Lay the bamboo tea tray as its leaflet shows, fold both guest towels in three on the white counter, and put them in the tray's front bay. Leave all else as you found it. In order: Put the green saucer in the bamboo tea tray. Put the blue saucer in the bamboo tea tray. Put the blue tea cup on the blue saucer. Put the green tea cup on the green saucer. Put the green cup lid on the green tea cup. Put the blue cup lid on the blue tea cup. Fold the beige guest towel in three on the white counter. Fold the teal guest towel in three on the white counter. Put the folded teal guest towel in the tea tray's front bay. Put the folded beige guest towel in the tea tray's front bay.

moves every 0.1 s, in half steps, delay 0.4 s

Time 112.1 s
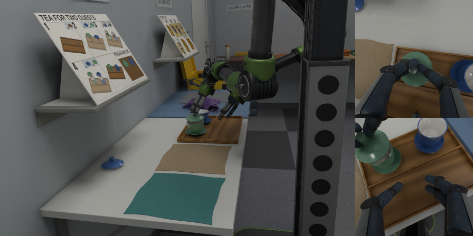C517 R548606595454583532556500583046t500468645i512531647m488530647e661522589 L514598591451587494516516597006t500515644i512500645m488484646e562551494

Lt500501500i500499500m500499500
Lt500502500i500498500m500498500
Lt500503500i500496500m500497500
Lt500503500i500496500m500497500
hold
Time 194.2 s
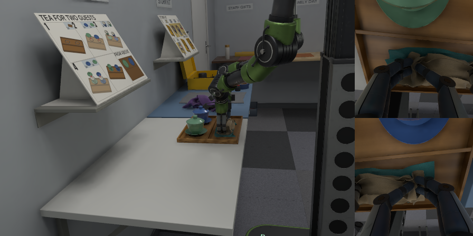C517 R553621620499600498524503597003t500491643i512511646m488510645e618527591 L545621586501600502524497597006t500512644i512490646m488490645e578526502

R506506508t500473502i500519500m500523501 L497504484t500519500i500478501m500476501
R506506513t500474501i500518499m500521500 L497506480t500517500i500480501m500477501
R505506515t500481501i500507500m500508500 L497506478t500511499i500486500m500482500
R505504515i500497500m500496500 L497504478t500505500i500493501m500492501
R507504515t500494501i500493501m500491500 L496504475t500494499i500503500m500503500
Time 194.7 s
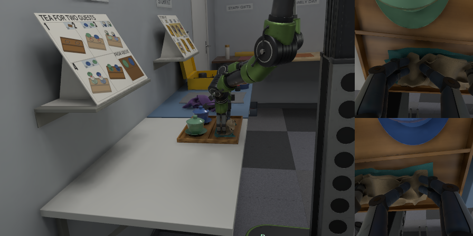C517 R553621620499600498524503597021t500482644i512520646m488519646e618527591 L544621586500600503524497597024t500522646i512481646m488482646e578526502

R507504515t500499501 L496504475t500487499i500510500m500510500
R507504515t500504501 L498504476t500486498i500511499m500511499
R507504517t500508501i500498500 L498504476
R507504517t500512501 L499504478t500493499i500505500m500506500
R505504515t500514500 L499502485t500497500m500502501
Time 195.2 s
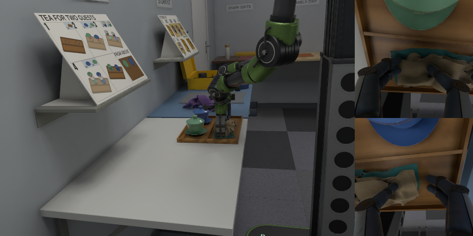C517 R554621624499600497524504597058t500457645i512532646m488533647e617527592 L543621583500600502524498597050t500534645i512468646m488468645e579526499

Rt500515499 Lt500499501i500499501m500500502
Rt500517499 Lt500500501
Rt500517498 Li500498501
Rt500516498 Lt500499500
Rt500514498 Lt500499500i500498501m500497501
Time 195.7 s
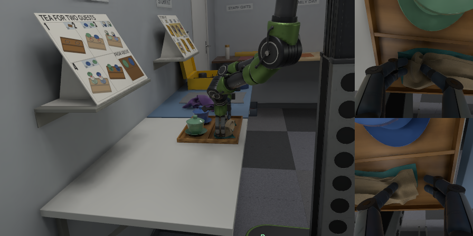C517 R555621627499600496524504597053t500459646i512528647m488529647e615527593 L542621579500600503524497597024t500521643i512481645m488481644e580527496

Rt500513498
hold
Lt500497500i500498501
Lm500497501
R503498503t500508498i500502500m500501500 L502500494t500497499i500497501m500496501
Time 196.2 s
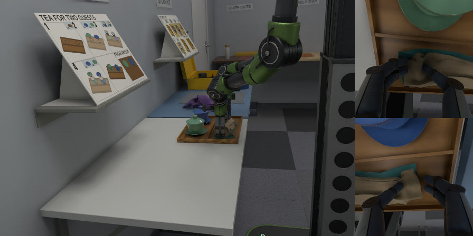C517 R555621627499600496524504597040t500471646i512528647m488529647e615527593 L542621579501600503524497597030t500527646i512480645m488481645e580527496

R503488503t500507498 L503490492t500499499i500495501m500494501
R505470504504500501500t500505498 L503472491t500502499i500492501m500491501
R509442505503500503500t500501499m500501500 L506446489499500504500t500504500i500492501m500491501
R518418510506500508500t500495500i500505500m500505500 L511420481501500509500t500505500i500492500m500492500
R532400518507500515500t500488500i500509500m500509500 L521402465502500518500t500511500i500488500m500488500
R543398524511500523500t500487500i500508500 L527398454502500524500t500510499
R546406525511500523500t500489500 L528406451503500527500t500507499m500493500
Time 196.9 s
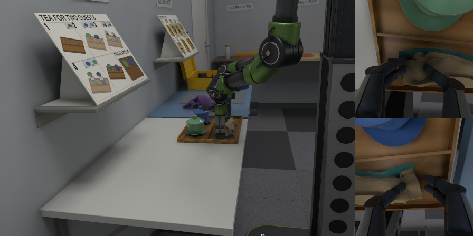C517 R555619628499600497524503597037t500476644i512530647m488529647e617527591 L543619578501600502525498597038t500530646i512475646m488475646e582527494

R541424523510500520500t500494501 L524424457502500524500t500501500
R530446517507500515500 L518446468502500518500
R519468511505500510500 L511466481500500511500
R509484505
hold
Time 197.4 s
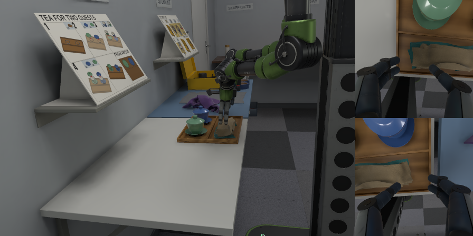C517 R561601632488599502524501597058t500463645i512538647m488537647e624525581 L546601572489599504525499597062t500541645i512463646m488463646e590527480

hold
hold
hold
hold
hold
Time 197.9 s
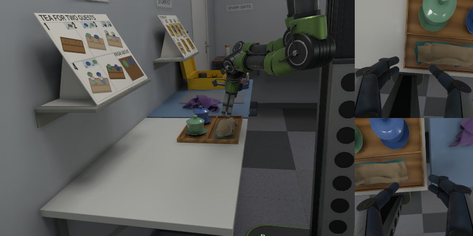C517 R564594634480598506524499597061t500460646i512538647m488538647e625524576 L548594568480598504525501597061t500540645i512462646m488462646e594525473

hold
hold
hold
hold
hold
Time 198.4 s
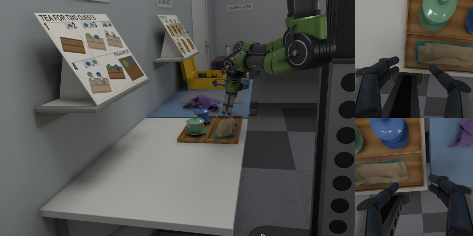C517 R565594634480598506524499597061t500460646i512538647m488538647e625524576 L548594568480598504525501597061t500540646i512462646m488462646e594525473

hold
hold
hold
hold
hold
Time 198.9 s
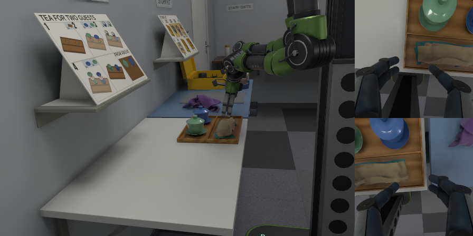C517 R565594634480598506524499597061t500460646i512538647m488538647e625524576 L548594568480598504525501597061t500540646i512462646m488462646e594525473

done
